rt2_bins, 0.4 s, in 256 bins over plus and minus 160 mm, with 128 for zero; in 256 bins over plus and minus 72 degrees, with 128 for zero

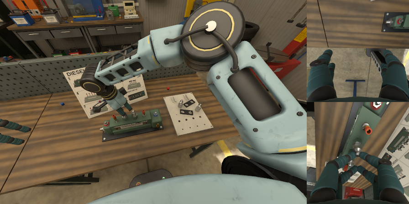R 433 53 182, 11 -22 -97, 90 44 0, 6, tips 18 -11 131, 19 11 130, -19 5 128, -19 -6 128. L 315 397 306, 0 0 -100, 0 -100 0, 112, tips 19 66 131, 19 -66 131, -19 -66 131, -19 66 131. Base. Head -13 52. Camera 127 -16 596, 60 -14 -78, -22 -98 0

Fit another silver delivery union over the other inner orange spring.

0 117 130 128 128 128 42 255 128 128 128 128 128 128 128 128 128 128 128 128 128 128 128 128 128 128 0 128 128 128 128 128 128 128 128 128 128 128 128 128 128 128 128 128
